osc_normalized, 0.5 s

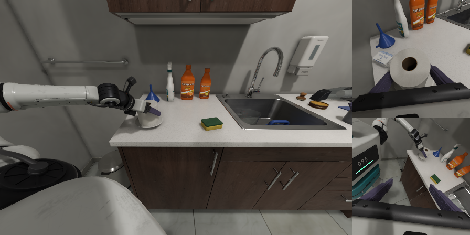R 374 -38 268, -5 76 -65, 95 24 21, 128. L 421 557 63, 72 30 -63, 39 -92 0, 101. Camera 133 64 360, 60 61 -52, 71 -70 0

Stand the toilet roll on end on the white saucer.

[0.000, 0.000, 0.000, 0.000, 0.000, 0.000, -1.00, 0.000, 0.001, -0.002, 0.000, 0.000, 0.000, -1.00]
